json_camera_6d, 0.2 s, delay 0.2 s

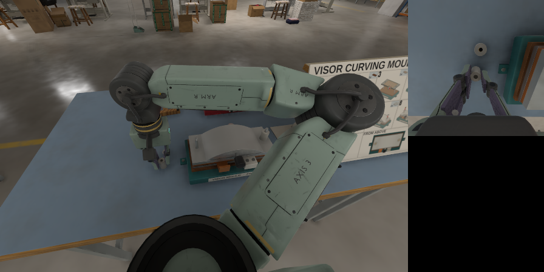R -129 72 472, 0 67 74, 99 -12 12, 20. Base. Head -10 48. Camera 1285, 0 -67 -74
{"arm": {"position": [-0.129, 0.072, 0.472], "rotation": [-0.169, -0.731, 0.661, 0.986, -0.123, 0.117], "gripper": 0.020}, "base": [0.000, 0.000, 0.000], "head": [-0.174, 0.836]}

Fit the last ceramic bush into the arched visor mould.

{"arm": {"position": [-0.128, 0.057, 0.456], "rotation": [-0.169, -0.731, 0.661, 0.986, -0.122, 0.117], "gripper": 0.010}, "base": [0.000, 0.000, 0.000], "head": [-0.173, 0.836]}
